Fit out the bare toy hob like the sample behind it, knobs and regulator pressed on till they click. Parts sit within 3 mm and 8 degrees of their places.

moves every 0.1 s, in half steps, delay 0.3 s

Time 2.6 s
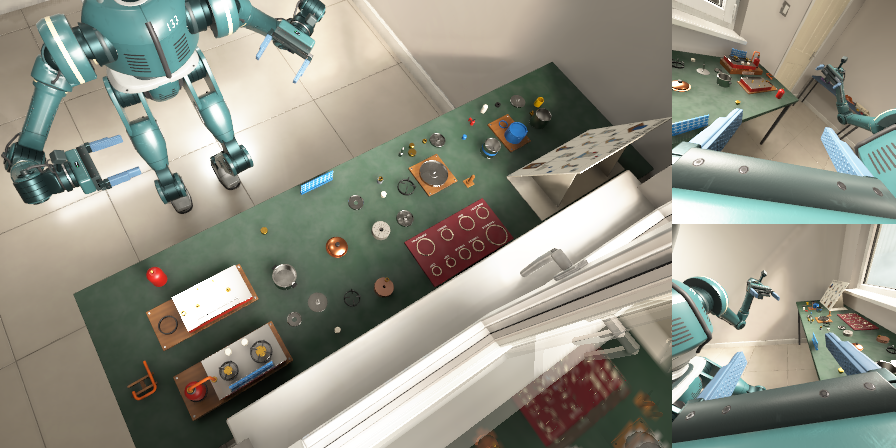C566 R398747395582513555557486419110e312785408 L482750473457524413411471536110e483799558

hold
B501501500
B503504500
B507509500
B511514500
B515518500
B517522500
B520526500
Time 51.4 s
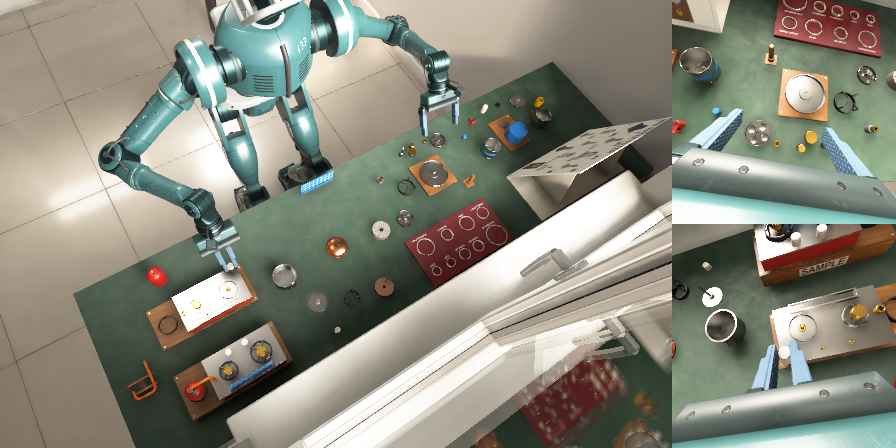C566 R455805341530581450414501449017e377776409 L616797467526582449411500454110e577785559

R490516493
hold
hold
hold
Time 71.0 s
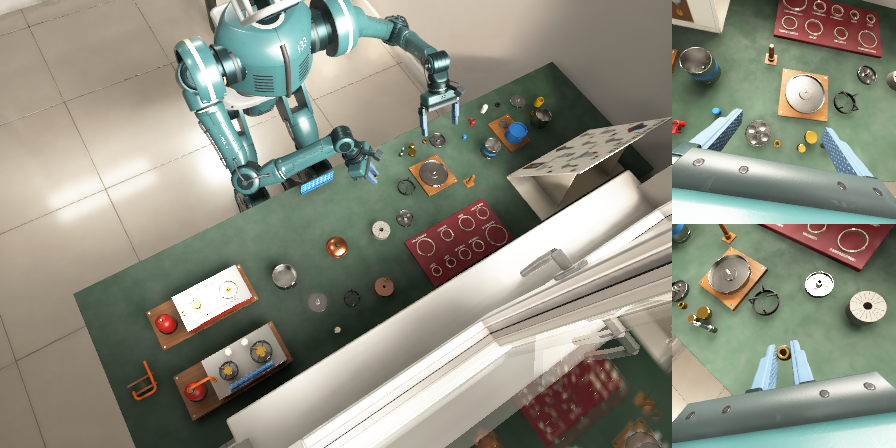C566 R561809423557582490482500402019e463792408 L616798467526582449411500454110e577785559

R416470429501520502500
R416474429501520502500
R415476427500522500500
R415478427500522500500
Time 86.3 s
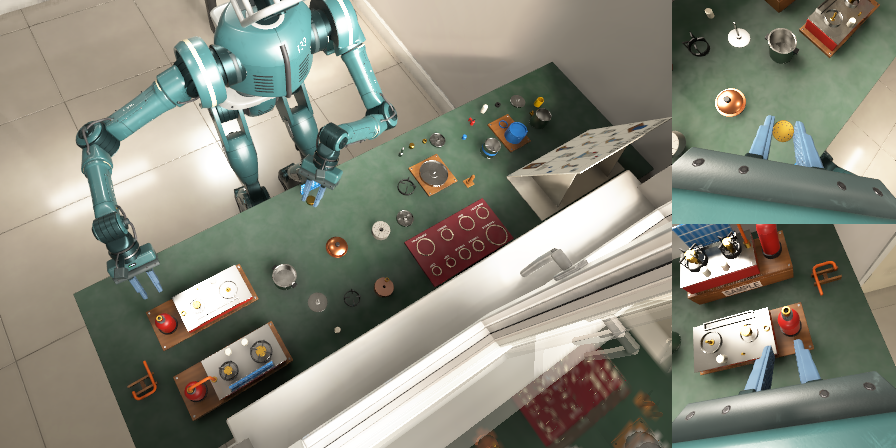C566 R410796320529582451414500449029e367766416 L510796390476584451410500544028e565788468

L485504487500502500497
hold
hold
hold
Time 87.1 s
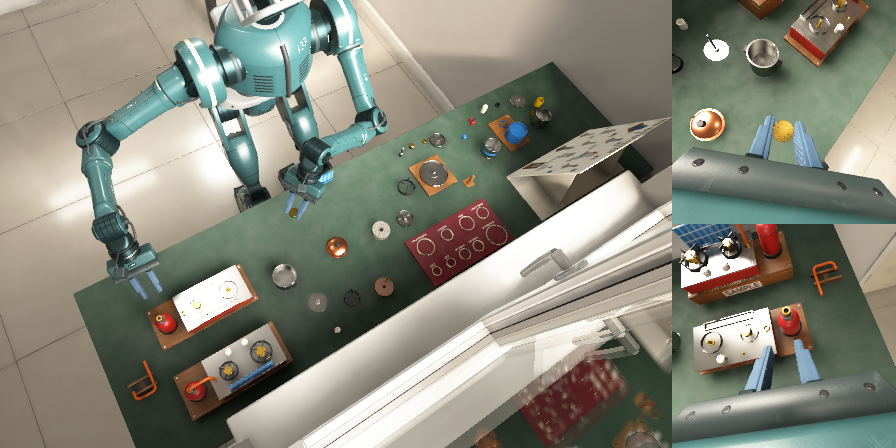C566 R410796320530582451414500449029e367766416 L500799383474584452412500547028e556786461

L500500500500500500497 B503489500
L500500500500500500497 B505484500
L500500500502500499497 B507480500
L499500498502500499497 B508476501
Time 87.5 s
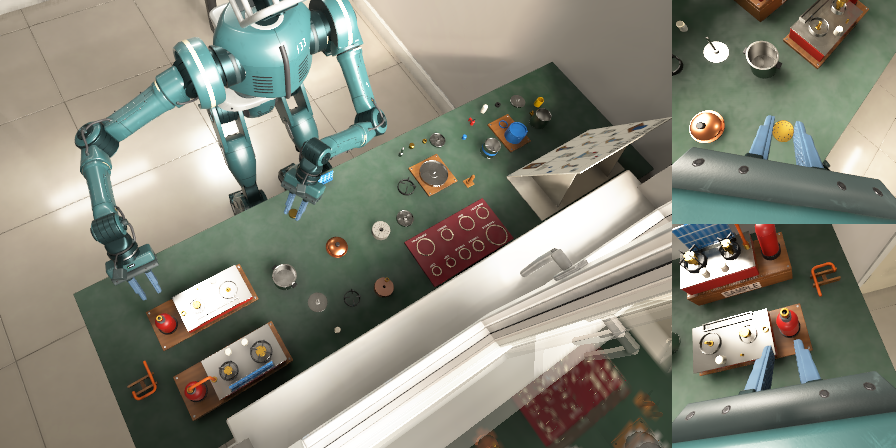C566 R410796319529582451414500449029e366766415 L499799382474583451412500547028e555786460

L499500498500500500497 B509472501
L498500501500500500497 B509469500
L500502500500500500497 B510467500
L500500500500500500497 B511465500
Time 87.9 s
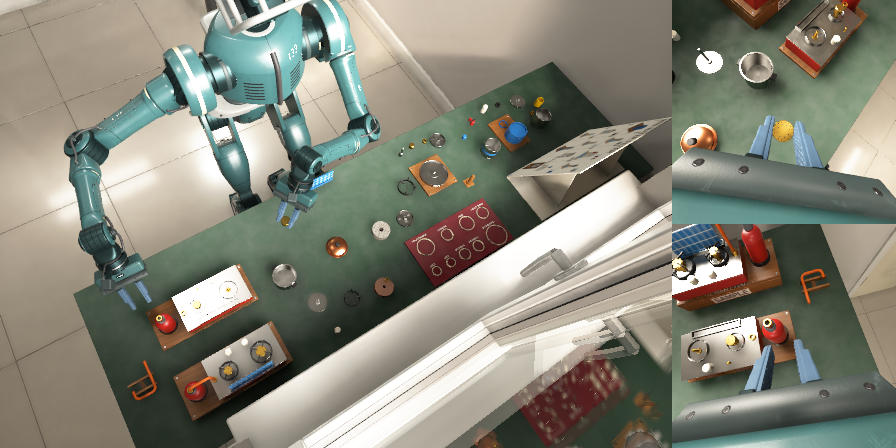C566 R404796312530582451414500449029e361766408 L494799374474584452412500547028e550786454

L500500500500500500497 B512462501
L500500500500500500497 B513461501
L499500498500500500497 B513461501
L500500500500500500497 B513461500
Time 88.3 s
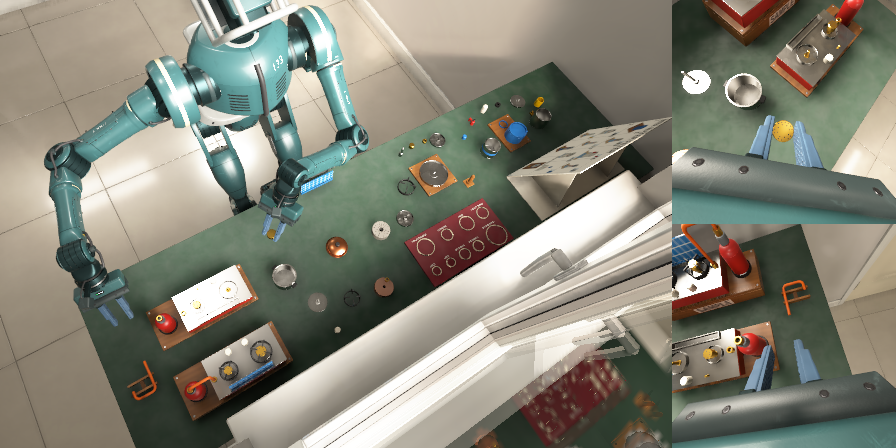C566 R394796301530582451414500449029e352766398 L484799363474584452412500547028e541786443

L500500500500500500497 B512461500
L498498501500500500497 B512462500
L500498500500500500497 B511464501
L500500500500500500497 B511466501
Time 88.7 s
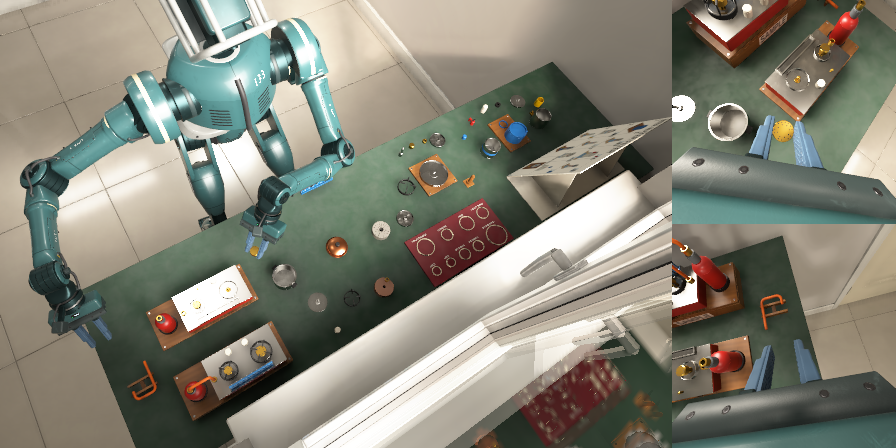C566 R384796287530582451414500448029e341766384 L473799350474584452412500547028e530786430

L500500500500500500497 B510469501
L500500500500500500497 B509472500
L503500501500500500497 B507476500
L501500502498500501497 B506480500
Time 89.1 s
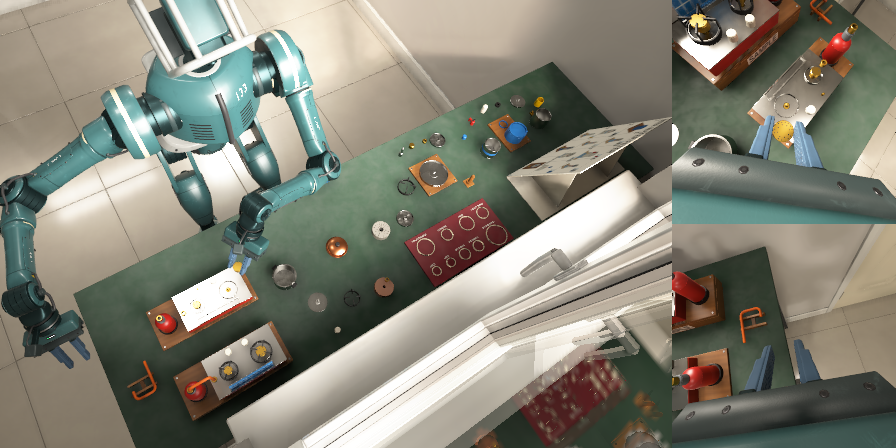C566 R374796275530582451414500448029e331766372 L463799338475584452412500547028e520786418

L501498502498500501497 B505484500
L500500500500500500497 B504488500
L500500500500500500497 B503492500
L500500500500500500497
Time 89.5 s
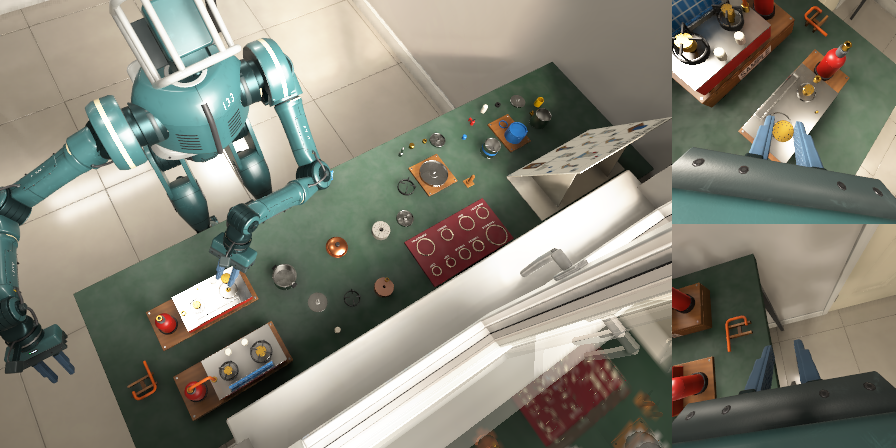C566 R367796267530582451414500448029e322766362 L456799330474583451412500547028e512786409

hold
L501498502500500500497
L500498500500500500497
L500500500
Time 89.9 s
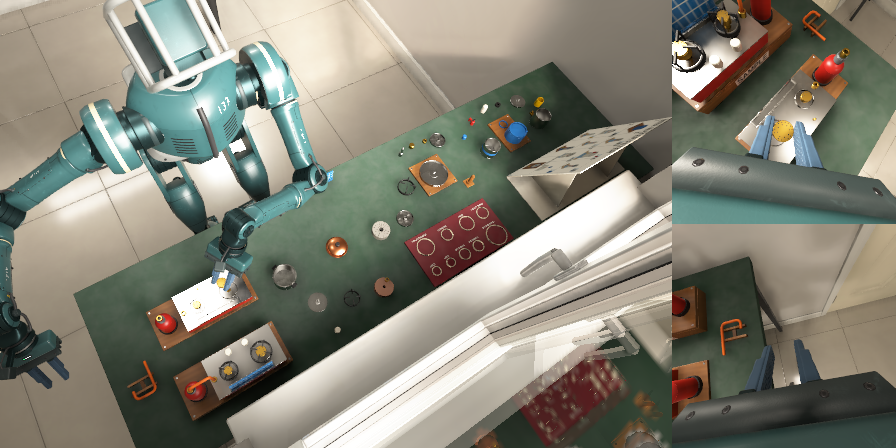C566 R365796265530582451414500448029e321766360 L455799328474584451412500547028e510786407

L500500500500500500497
L500500500500500500497
L500500500500500500497
L500500500500500500497
L500500500500500500497
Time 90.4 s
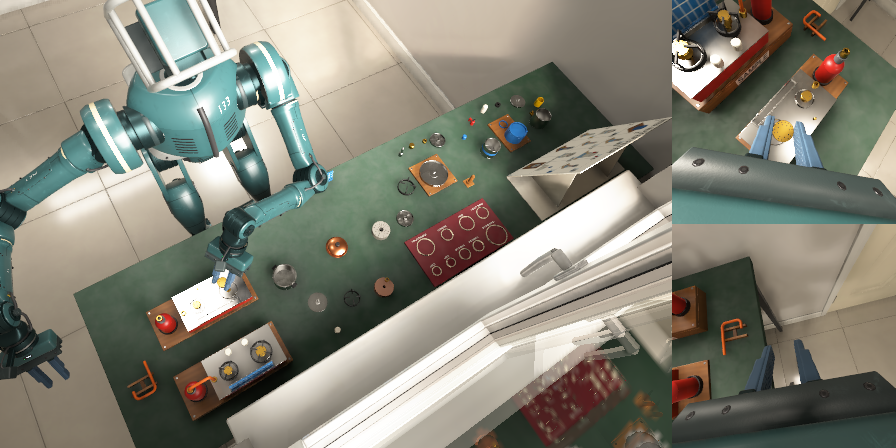C566 R366796265530582451414500448029e321766360 L455799328475584451411500547028e510786407

L500500500500500500497
L502506499500500500497
L504516500500500500497
L504526500500500500497
L502532499500500500497
L502526499500498500497
L502512499500498500497
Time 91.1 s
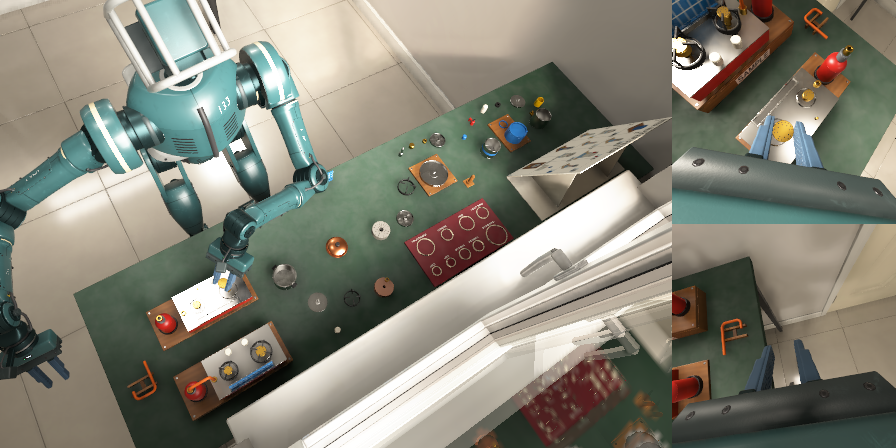C566 R366796265530582451414500448029e321766360 L456801328475584451412500547028e511787407

L500502500500500500497
hold
hold
hold
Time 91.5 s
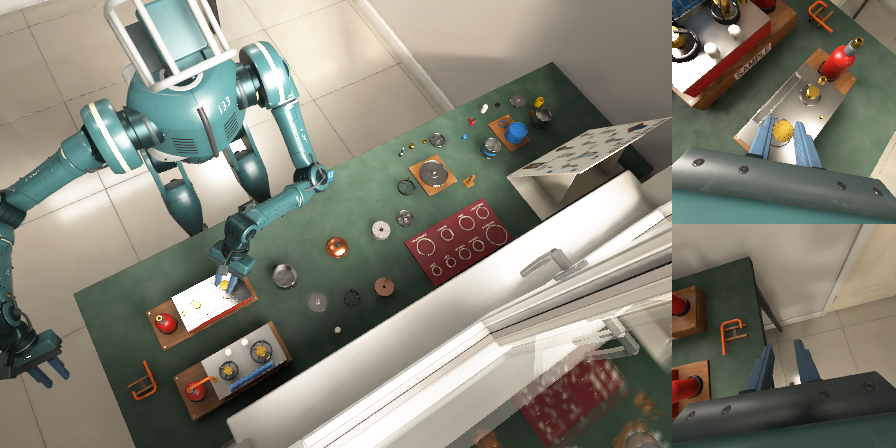C566 R366796265530582451414500448029e321766360 L456805328475584451411500546028e511789409

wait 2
L503508501
L503518501500500500497
L503522501500500500497
L503520501500500500497
L503512501500500500497
L502508499500500500497
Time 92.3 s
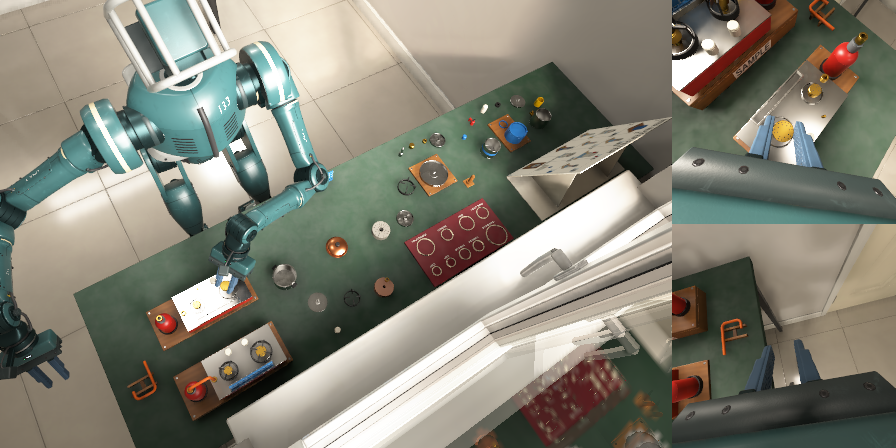C566 R366796265530582451414500448029e321766360 L456808328475584451411500546028e511790410

L500508500
L500512500500500500497
L500512500500500500497
L500512500
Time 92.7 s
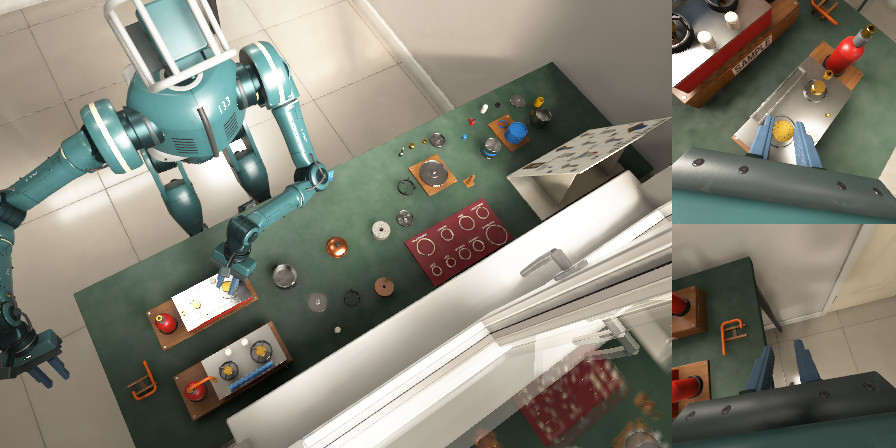C566 R366796265530582451414500448029e321766360 L457810328475584451411500546028e511791411

L500512500
L500512500
L500508500
hold
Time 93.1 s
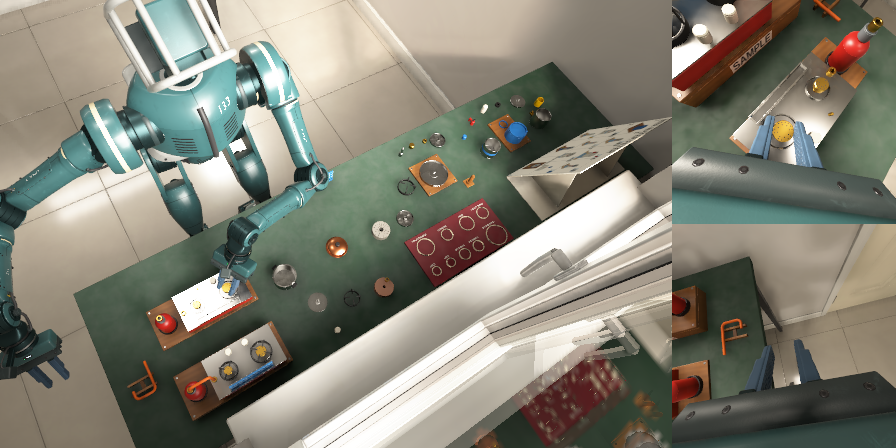C566 R366796265530582451414500448029e321766360 L457813328475584451411500546028e511792412

hold
L500500500500500500510
L500500500500500500509
hold
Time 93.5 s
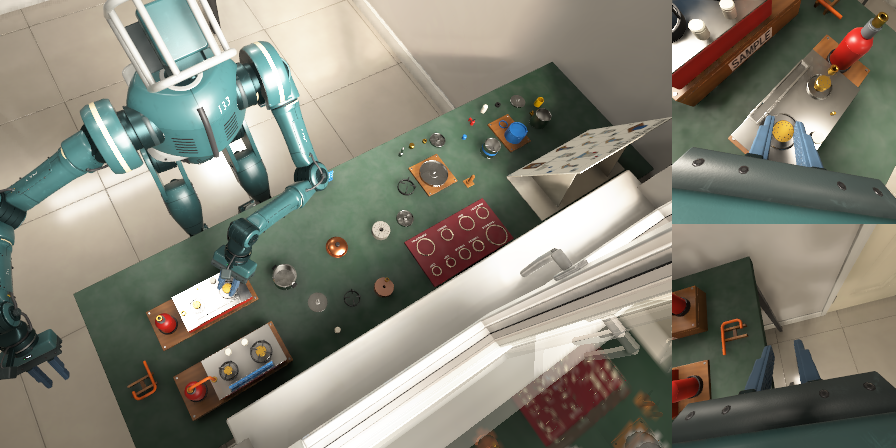C566 R366796265530582451414500448029e321766360 L457814328475584451411500546028e511792412

hold
L501498502
L504484505
L510470507500498500497
L529462502500494500500
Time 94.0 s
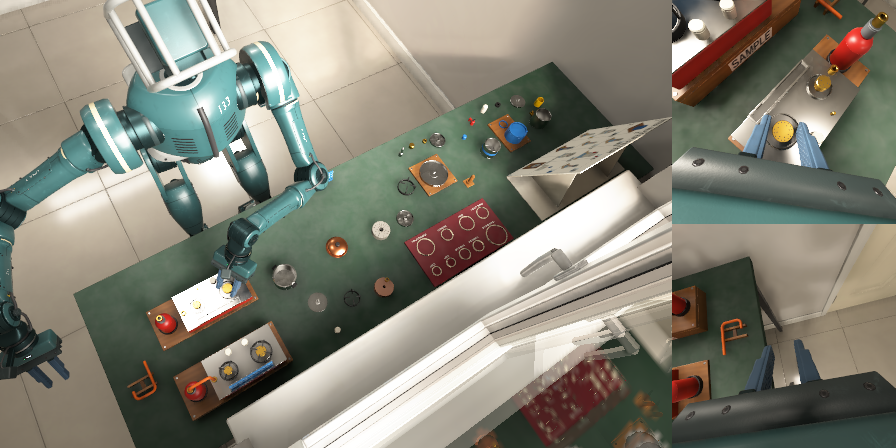C566 R366796265530582451414500448029e321766360 L457814328475584451411500546037e511792412

L555462494500488500500
L578468488500478500500
L592478484500468500500
L596488479500462500500e520496510
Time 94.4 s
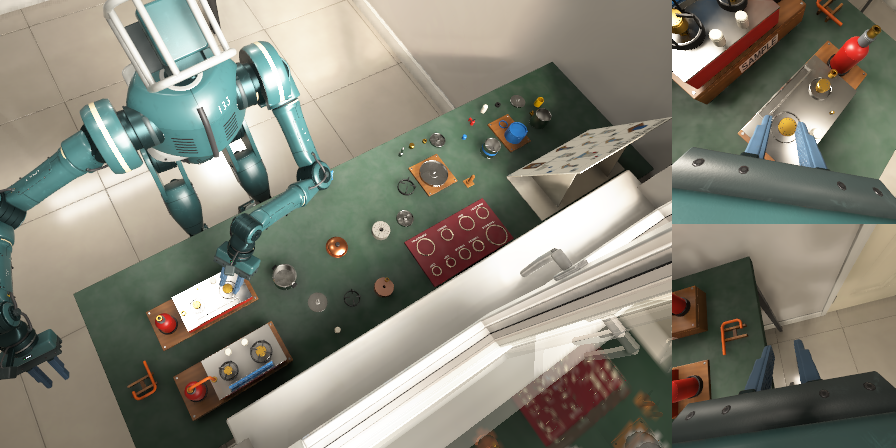C566 R365796265530582451414500448029e321766360 L461808329476584451410500544034e513791412

L599492476500460500497e515496508
L597496476502460499500
L599498476502460499500
L597502476500460500500
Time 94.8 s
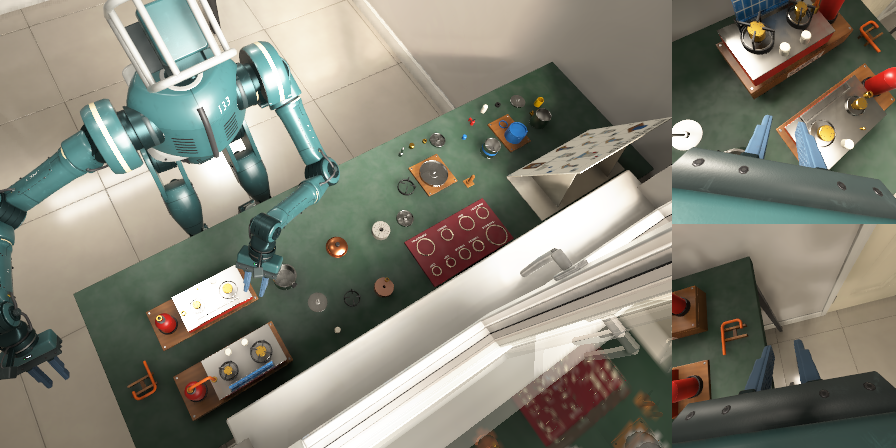C566 R366796265530582451414500448029e321766360 L480804325488583446402500522034e519788414

L597506476500460500500
L597510476500460500500
L595512476500460500500
L592518475502460499500e511474490
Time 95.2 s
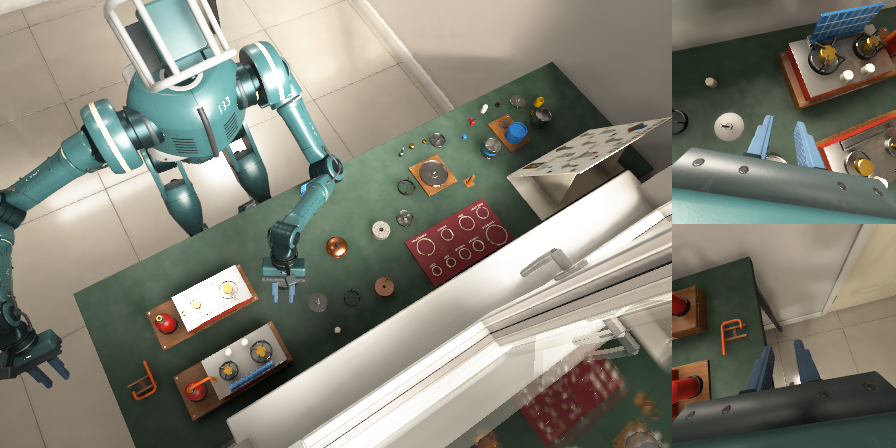C566 R366796265530582451414500448029e321766360 L500803320504584446400500493031e522786415

L589524474502462499500e516464486
L579528476499464498500e513464485
L565530478499470498500e504472485
L543526484500478500500e498480486
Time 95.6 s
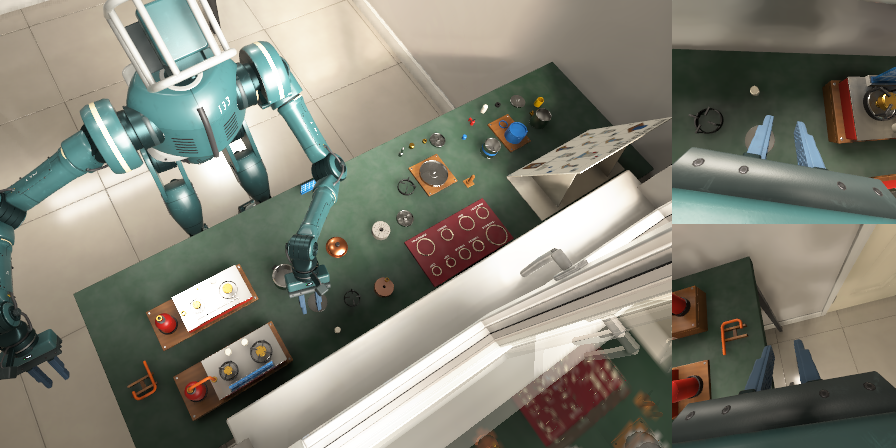C566 R365796265530582451414500448029e321766360 L520806315519584450406500465031e524782413

L525522488500486500500e497486488
L511512495500492500500
hold
hold
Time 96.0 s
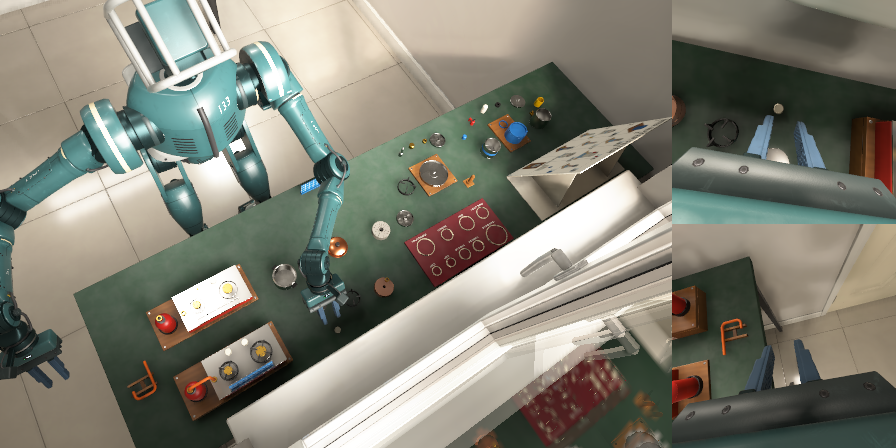C566 R366796265530582451414500448029e321766360 L533812311529584454415500447031e525776410

L500500500
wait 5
L506510493
L512522488
L517534483
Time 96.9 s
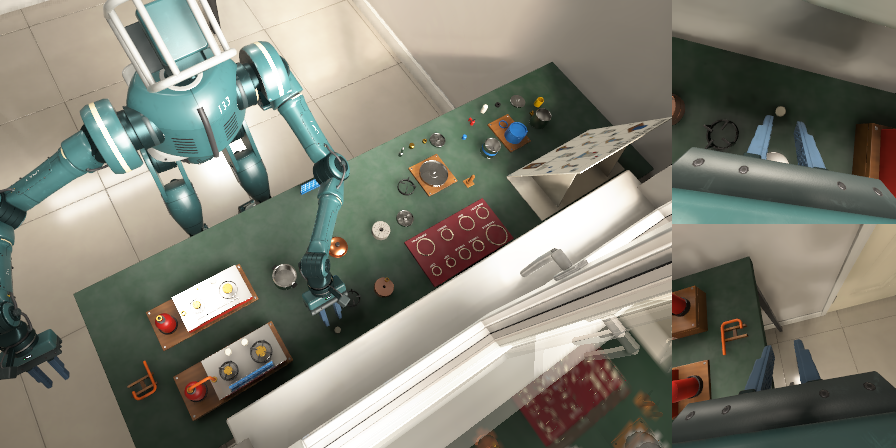C566 R366796265530582451414500448029e321766360 L534813311530584455416500445031e525775409

L516538482
L514536482
L510530484e490488487
L509524487
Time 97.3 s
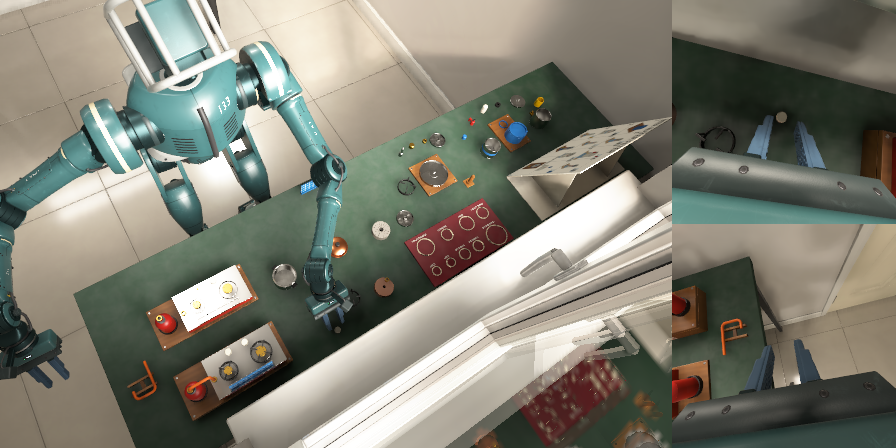C566 R366796265530582451414500448029e321766360 L536818309530584455417500445031e523775408

L508518489
L504512494
hold
hold
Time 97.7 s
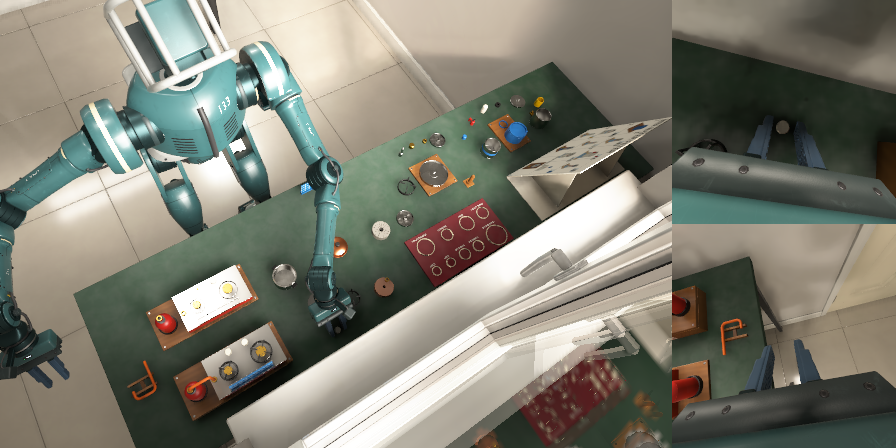C566 R366796265530582451414500448029e321766360 L539824305530584455417500445031e520774405

hold
L500500500500500500470
hold
hold
hold
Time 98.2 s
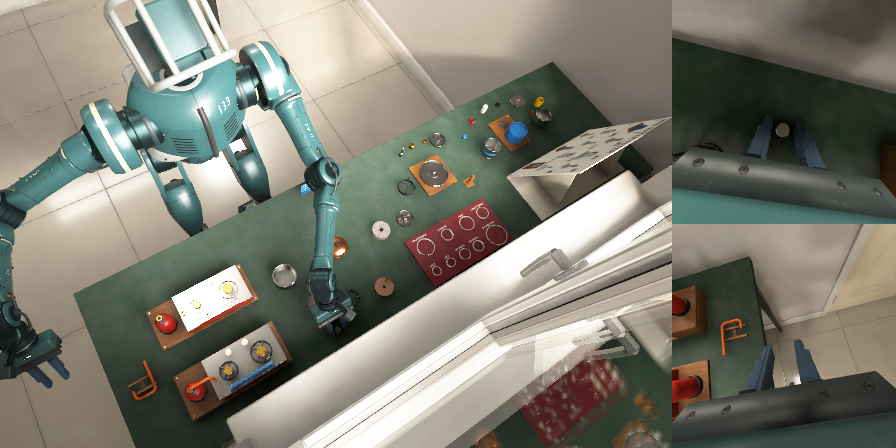C566 R366796265530582451414500448029e321766360 L539825305530584455417500445031e519774404

hold
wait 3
L498484501
L496468500500502500500
L482448504500506500500
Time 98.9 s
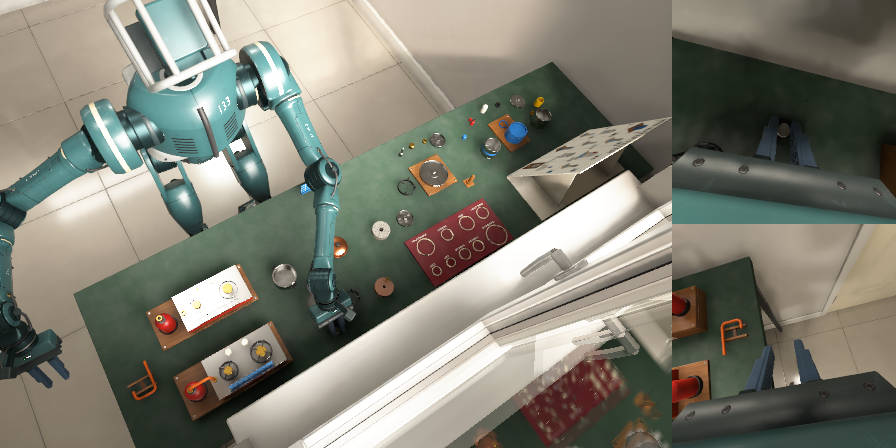C566 R366796265530582451414500448029e321766360 L539825305530584455417500445017e519774404

L462438509500512500500
L436434515500522500500
L415440518500530500500
L402450522500534500500
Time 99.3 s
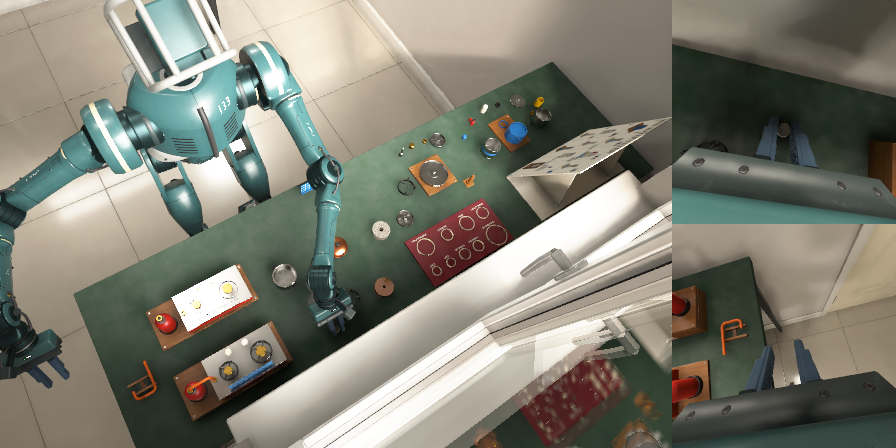C566 R366796265530582451414500448029e321766360 L538819305529584454415500447017e521772405

L396458522500534500500
L392466524500536500500
L389472523501536502500
L388478526501536502500
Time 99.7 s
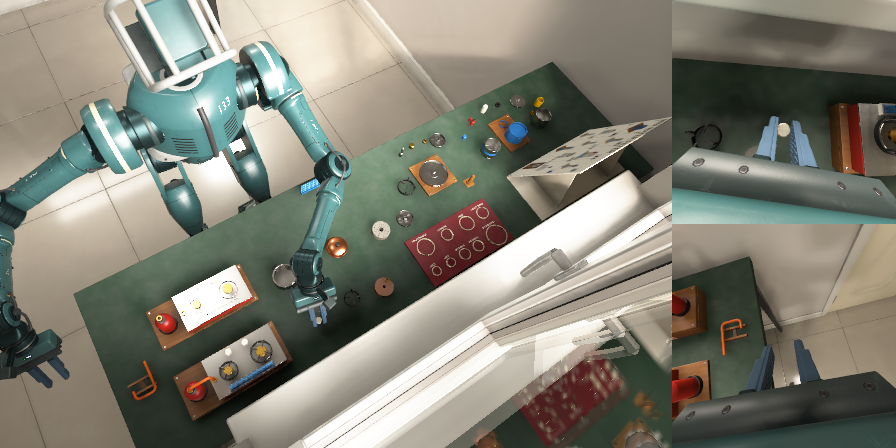C566 R366796265530582451414500448029e321766360 L521807308520584449407500464017e526772408

L388482526500536500500
L388486526500534500500
L386490525500534500500
L386494525500536500500
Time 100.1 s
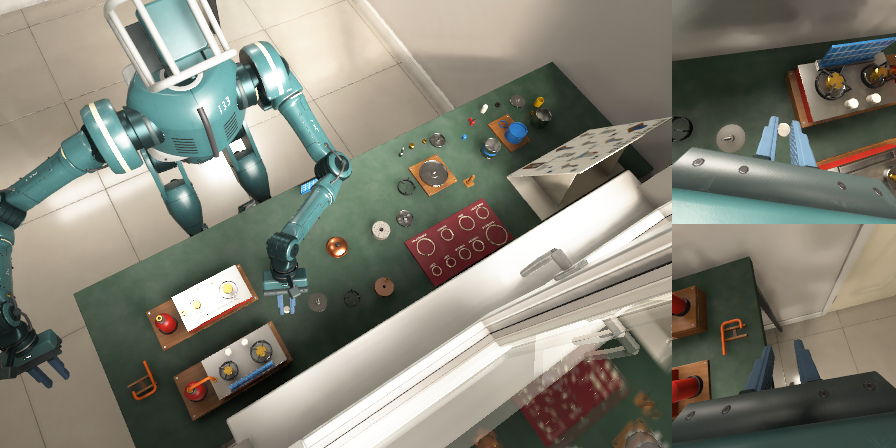C566 R366796265530582451414500448029e321766360 L498801313506584446401500488017e525772408

L387500527500536500500
L387506527501536502500
L388512526501534502500
L391520527500536500500
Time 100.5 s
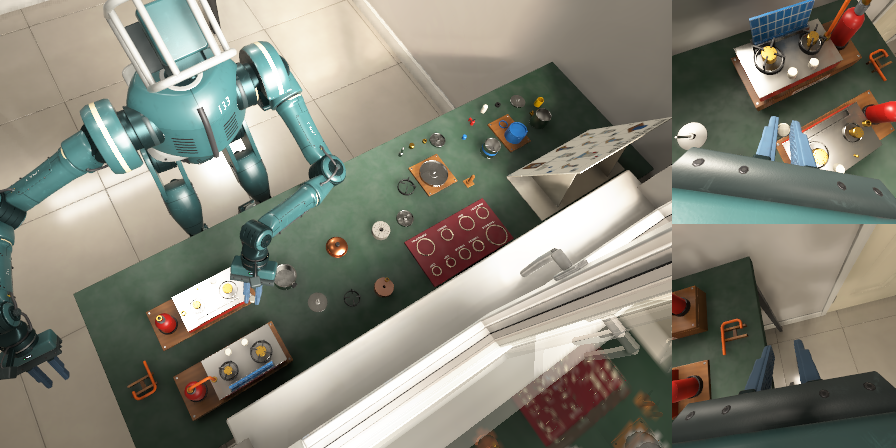C566 R366796265530582451414500448029e321766360 L472798319491584446401500517017e519773404

L396530527500534500500
L411540522500530500500
L431546517500526500500
L459540511498518501500
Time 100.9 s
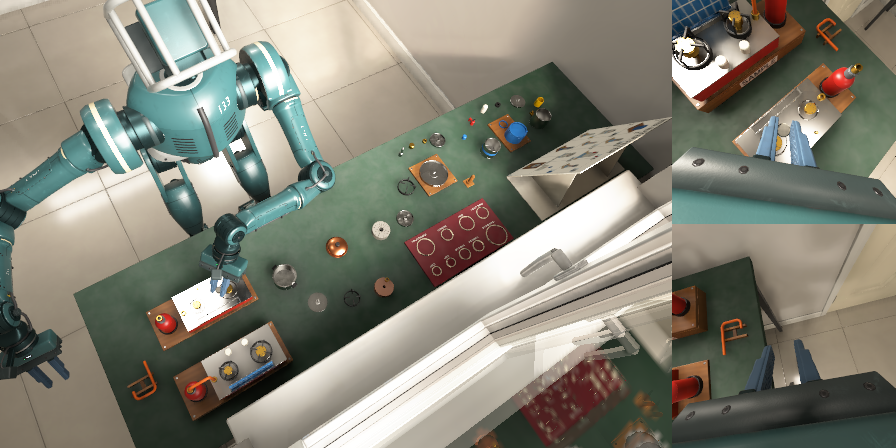C566 R366796265530582451414500448029e321766360 L451801324479584450408500538017e513775401

L478532506501510502500
L494518501500504500500
hold
hold
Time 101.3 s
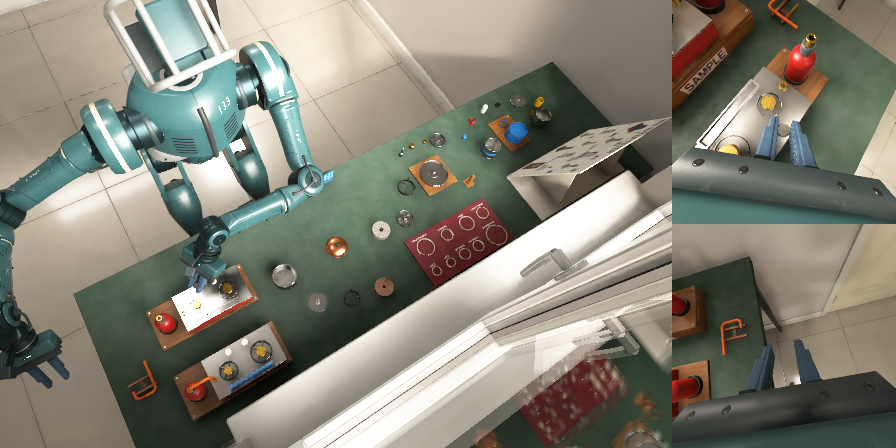C566 R365796265530582451414500448029e321766360 L436810328471584454416500555017e507778400

hold
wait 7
L500506500
L503510501
L503512501
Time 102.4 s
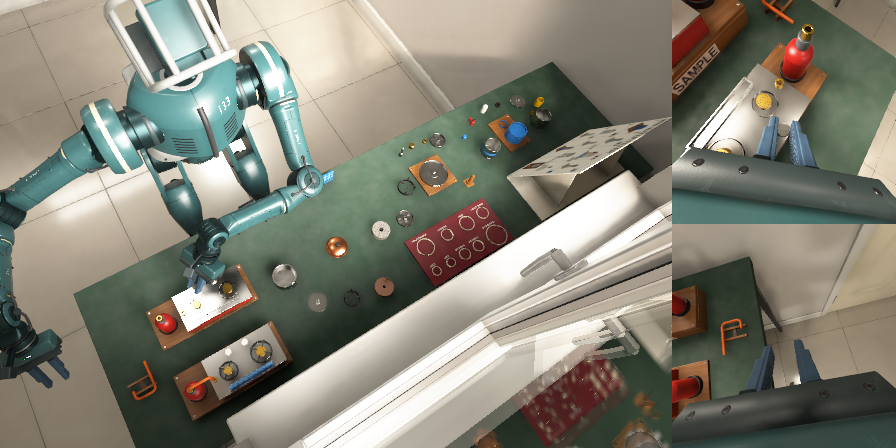C566 R366796265530582451414500448029e321766360 L435812328470584455417500556017e507779400

L500508500
L499510498
L500512500
L500514500
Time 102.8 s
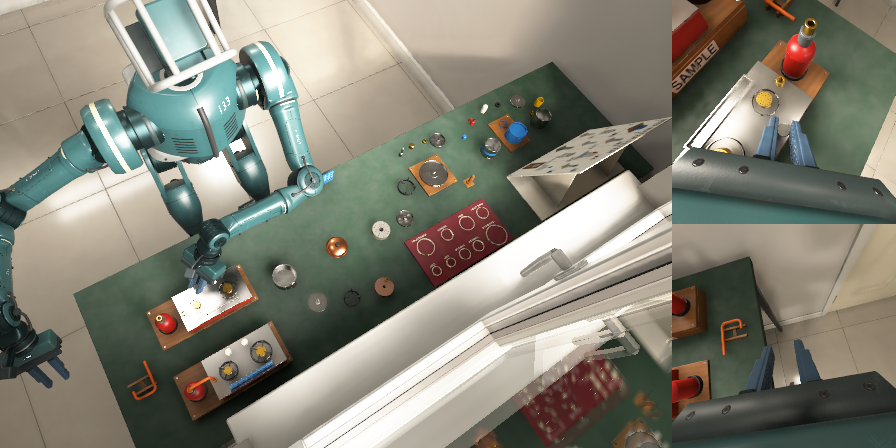C566 R366796265530582451414500448029e321766360 L436814328470584455417500556017e507780401

L500512500
hold
hold
L500510500e495510504
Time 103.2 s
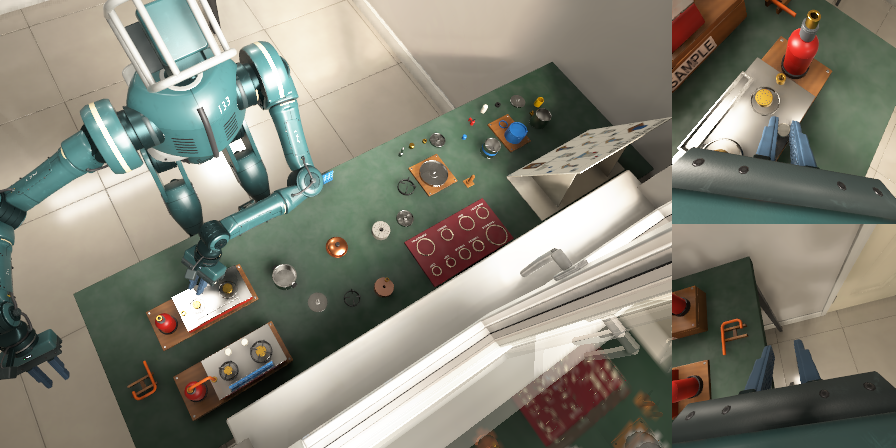C566 R366796265530582451414500448029e321766360 L436816328470584455417500556017e507781401

L500516500
L500522500
L500530500
L500536500
L500540500
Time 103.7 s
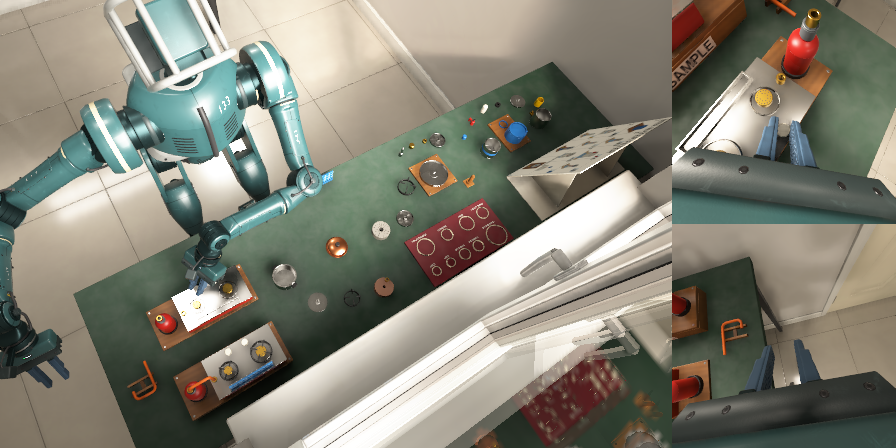C566 R366796265530582451414500448029e321766360 L435817328469584454417501556017e506782402

L500540500
hold
hold
L500528500
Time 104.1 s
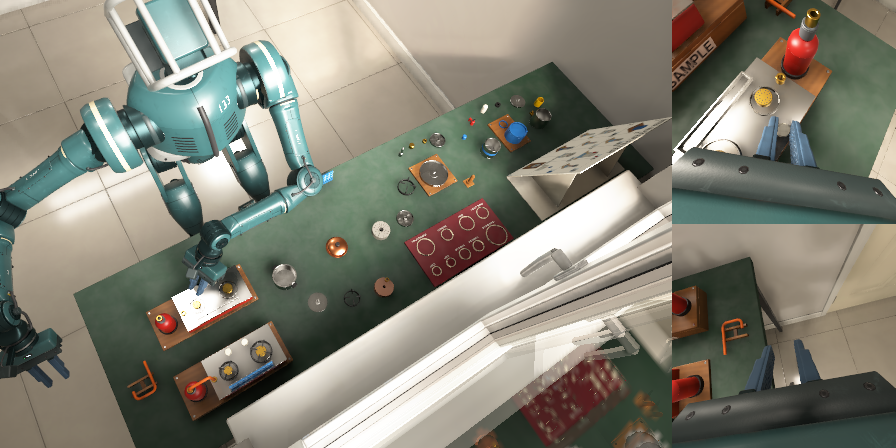C566 R366796266530582451414500448029e321766360 L435817328469583453418501557017e506783403

L500518500
L501508502
L501498502
hold
L500496500
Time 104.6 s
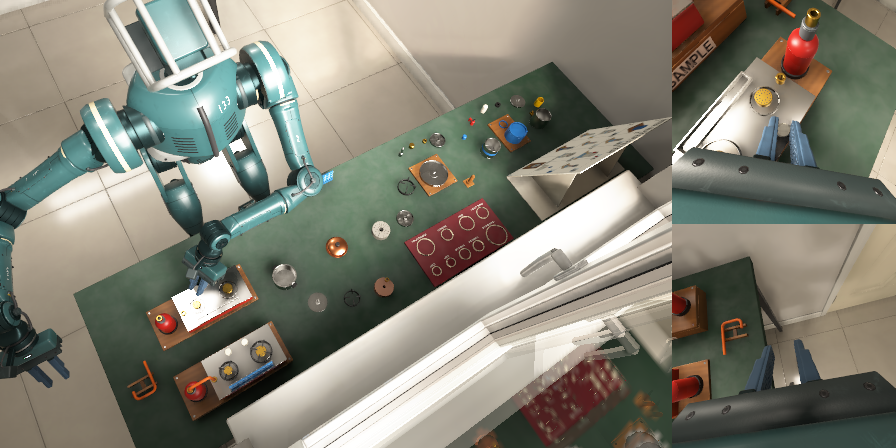C566 R365796265530582451414500448029e321766360 L435817328469583454417501556017e506783402

hold
hold
L501496502500500500510
L501496502500500500509
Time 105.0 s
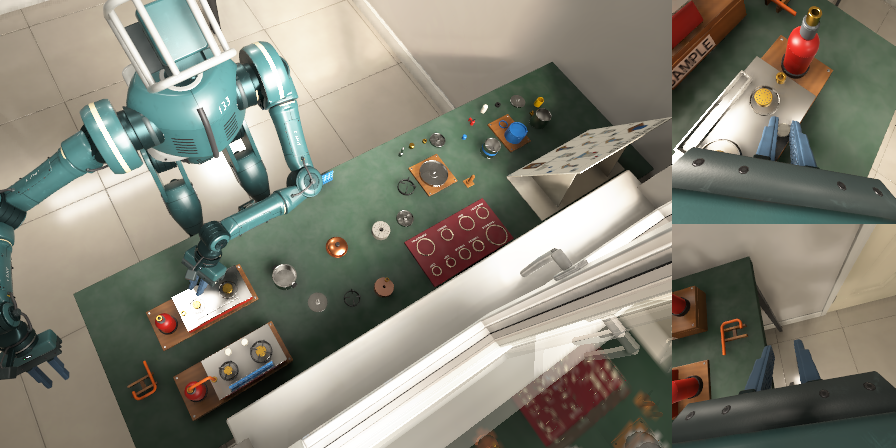C566 R365796265530582451414500448029e321766360 L435817328470584455417500556017e506782402

hold
hold
L500500500
L504488503
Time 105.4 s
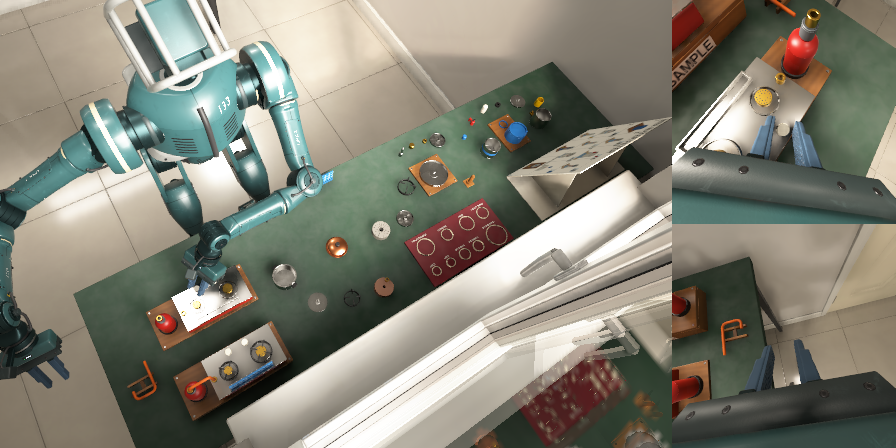C566 R366796265530582451414500448029e321766360 L435816328469584455417500556026e506782402

L510472507500500500536
L529460511500496500500
L552454513500494500500
L582458515498486501500
L600464515497480504500
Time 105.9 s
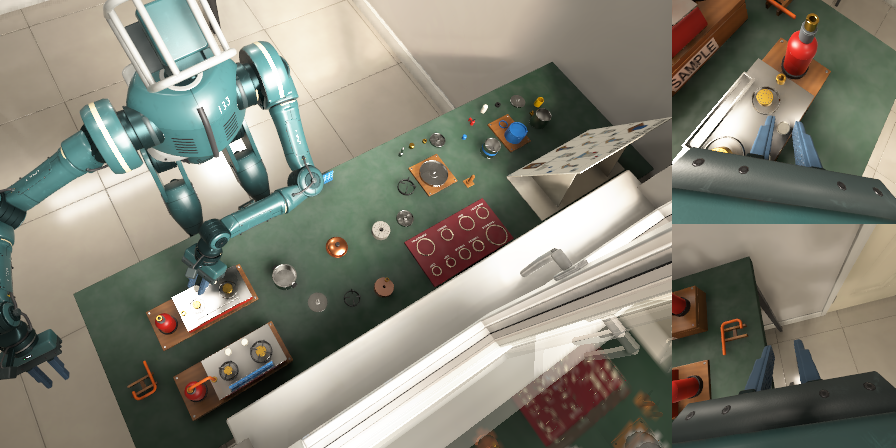C566 R365796265530582451414500448029e321766360 L436814328470584455417500556030e507781402

L609474515496478502500
L611480516496478502500
L612486514496476502500
L614490513496476502500
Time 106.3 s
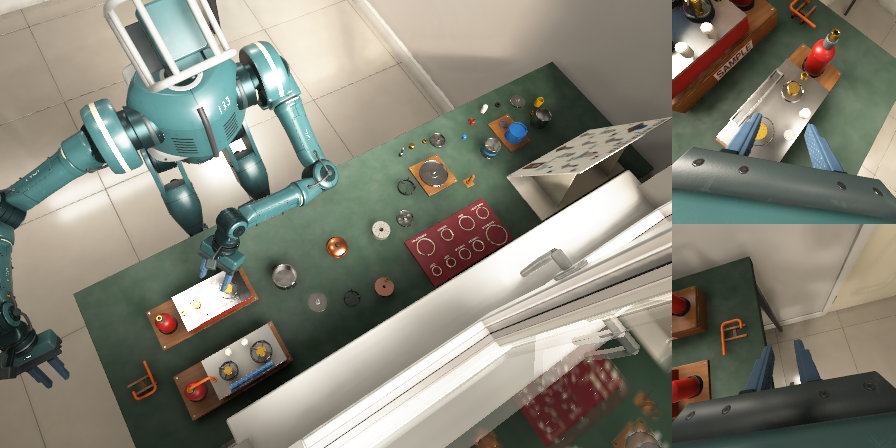C566 R366796265530582451414500448029e321766360 L454804332474583450412500547062e522778409

L614494513496476502500
L616498512496476502500
L615500510496478500500
L615504510496478500500
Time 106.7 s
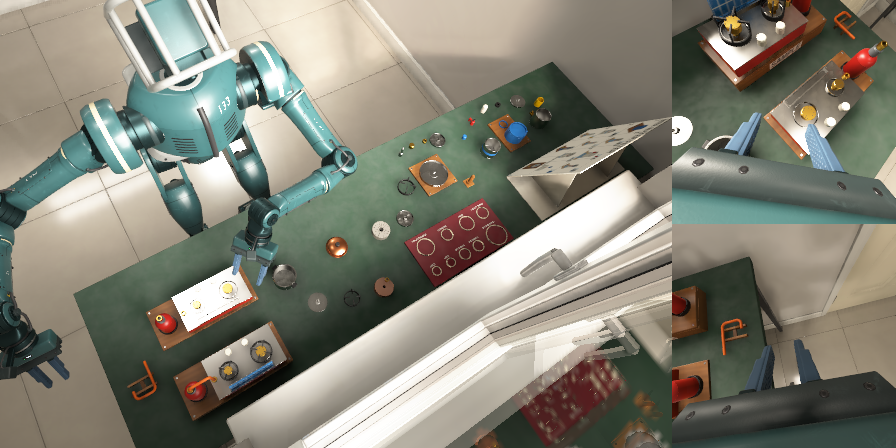C566 R366796265530582451414500448029e321766360 L475801335481581445406500533062e532778419

L614508508496476500500
L614512508496476502500
L613516506496476500500
L615520506496476500500
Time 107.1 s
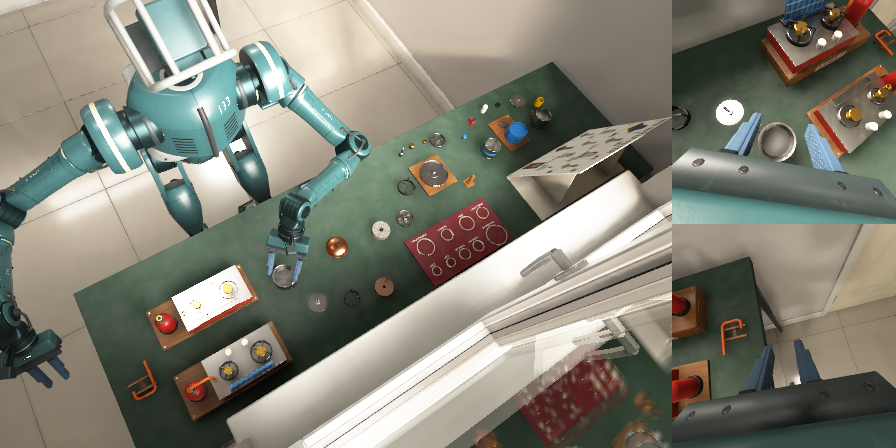C566 R366796265530582451414500448029e321766360 L502801338491579439401500515062e543777435

L612526503496478500500
L607534498497478499500
L592540494497478499500
L576542493497482499500
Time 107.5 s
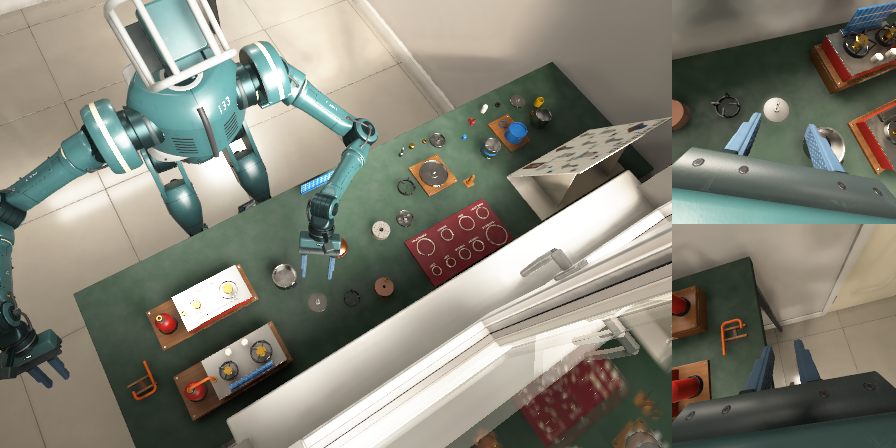C566 R366796265530582451414500448029e321766360 L523804339500577436400500500062e546777443

L551536491497486499500
L530528493497490499500
L511516495
hold
